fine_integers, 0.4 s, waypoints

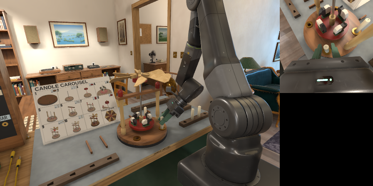R 398 5 949, 34 59 -73, 87 -49 1, 31. Base. Camera -129 443 1319, 82 -49 -31, -53 -85 -4
39820,534,94888,-22659,-13331,-8928,3052,0,0,0

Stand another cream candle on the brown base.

38294,-5351,98991,-22674,-13342,-8912,3051,7,2,-1
